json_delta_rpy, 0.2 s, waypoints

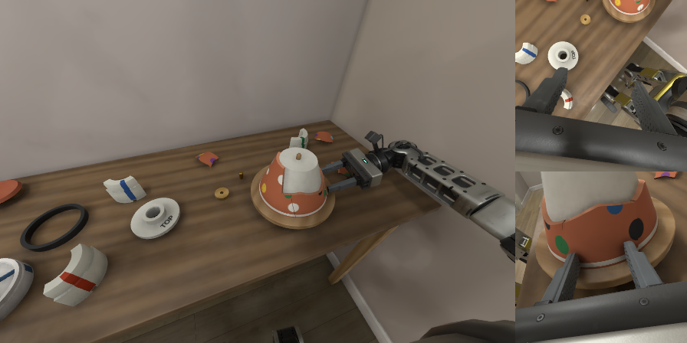R 430 -268 64, 0 95 -30, 100 0 0, 55. L 255 221 406, 31 -44 -85, -82 -57 0, 79. Base. Head -10 44. Camera 121 -14 432, 71 -13 -69, -17 -98 0

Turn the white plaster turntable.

{"right": {"position": {"x": 0.7, "y": 3.9, "z": 0.0}}, "left": {"position": {"x": 0.1, "y": 0.0, "z": 0.0}}, "head": {"pan": 0.0, "tilt": -0.1}}
